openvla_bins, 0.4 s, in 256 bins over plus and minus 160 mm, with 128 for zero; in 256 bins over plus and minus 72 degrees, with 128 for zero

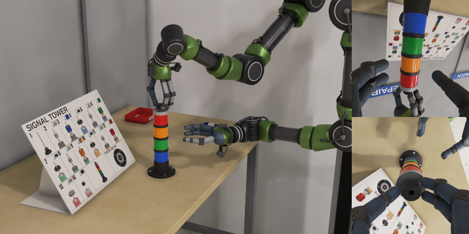R -53 -46 1653, 1 95 32, 66 24 -71, 31, tips 0 -24 145, 12 24 147, -12 24 146. L 43 62 1685, -100 -1 6, -6 32 -94, 65, tips 0 42 145, 12 -41 147, -12 -41 147. Base. Camera 744, -1 -95 -32

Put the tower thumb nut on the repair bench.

128 128 128 128 128 128 40 128 132 128 128 123 128 128 124 129 128 128 128 128 128 128 133 128 128 128 128 128 128 128 128 128 128 128 128
